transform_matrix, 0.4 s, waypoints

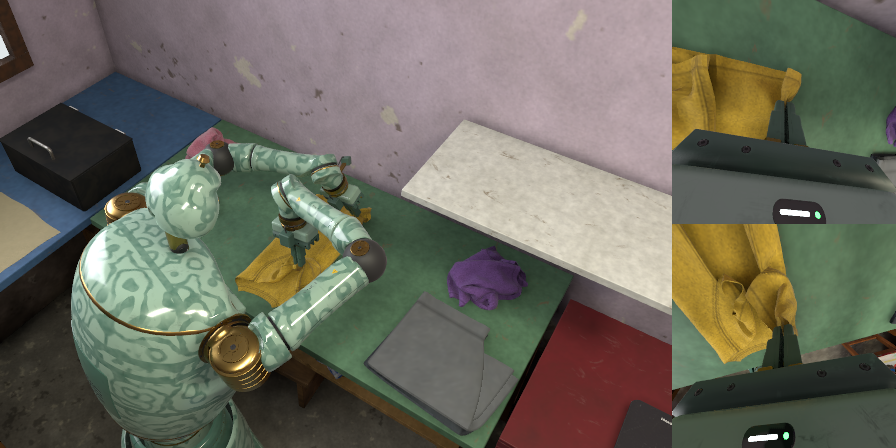R 429 10 102, -4 -16 -99, 31 -94 14, 3. L 683 89 58, 41 -14 -90, 20 -95 24, 2. Base. Camera -134 -846 1296, 43 54 -72, 78 -63 0
right matrix: 0.951 0.306 -0.041 0.429 0.296 -0.941 -0.162 0.010 -0.088 0.142 -0.986 0.102; gripper: 0.003
left matrix: 0.890 0.201 0.409 0.683 0.281 -0.949 -0.144 0.089 0.359 0.243 -0.901 0.058; gripper: 0.002
base: 0.000 0.000 0.000

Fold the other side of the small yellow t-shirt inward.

right matrix: 0.952 0.306 -0.032 0.419 0.294 -0.936 -0.196 0.040 -0.090 0.177 -0.980 0.091; gripper: 0.005
left matrix: 0.888 0.175 0.425 0.680 0.284 -0.936 -0.209 0.105 0.361 0.306 -0.881 0.052; gripper: 0.000
